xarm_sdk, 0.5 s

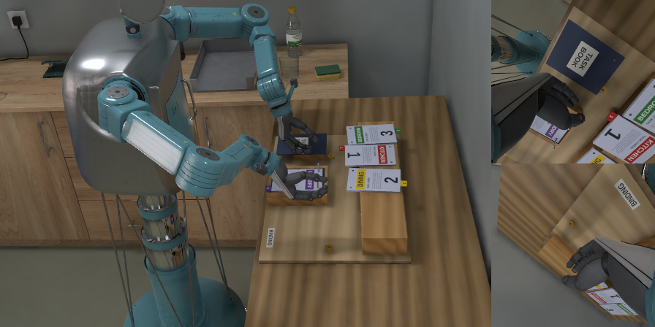R 527 -198 1026, 100 1 0, 0 1 -100, 18, tips 15 30 124, 21 63 125, 4 63 125. L 484 111 948, 82 -21 -53, 52 -11 85, 25, tips 15 -27 124, 21 -67 125, 4 -67 125. Base. Camera 599 -1634 2138, -15 80 -58, 99 11 -10
right.set_servo_cartesian([527.4, -197.8, 1026.2, -90.0, 0.5, -89.5])
right.set_gripper_position(157)
right.move_thumb(15.2, 30.2, 124.4)
right.move_index(21.3, 62.8, 125.1)
right.move_middle(3.8, 63.3, 125.2)
left.set_servo_cartesian([483.6, 111.2, 947.5, 122.2, 1.1, 76.0])
left.set_gripper_position(217)
left.move_thumb(15.0, -27.4, 124.0)
left.move_index(20.7, -66.8, 125.2)
left.move_middle(4.4, -67.0, 125.4)
base.move(0.0, 0.0, 0.0)

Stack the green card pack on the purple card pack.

right.set_servo_cartesian([527.4, -197.7, 1026.3, -90.0, 0.5, -89.5])
right.set_gripper_position(160)
right.move_index(21.1, 63.4, 125.1)
left.set_servo_cartesian([573.9, 184.2, 953.5, 125.3, 0.5, 91.1])
left.move_thumb(15.2, -27.6, 124.0)
left.move_index(20.7, -66.0, 125.3)
left.move_middle(4.4, -67.1, 125.4)
base.move(0.0, -0.2, 0.0)
